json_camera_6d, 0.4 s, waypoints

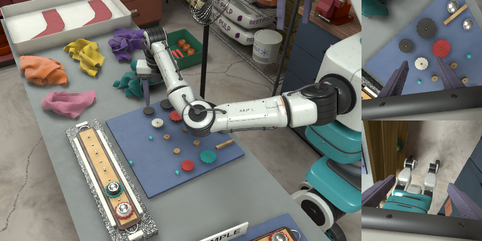R 418 -362 1274, 6 89 45, 83 -29 47, 128. L -79 -67 1228, 0 71 70, 100 3 -2, 65. Base. Camera 923, 0 -71 -71
{"right": {"position": [0.418, -0.362, 1.274], "rotation": [-0.549, -0.349, 0.759, 0.833, -0.293, 0.468], "gripper": 0.128}, "left": {"position": [-0.079, -0.067, 1.228], "rotation": [0.031, -0.704, 0.710, 1.000, 0.025, -0.019], "gripper": 0.065}, "base": [0.000, 0.000, 0.000]}

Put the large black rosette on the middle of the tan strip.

{"right": {"position": [0.418, -0.362, 1.274], "rotation": [-0.549, -0.349, 0.759, 0.833, -0.292, 0.469], "gripper": 0.128}, "left": {"position": [-0.054, -0.092, 1.297], "rotation": [-0.235, -0.687, 0.687, 0.972, -0.164, 0.169], "gripper": 0.065}, "base": [0.000, 0.000, 0.000]}
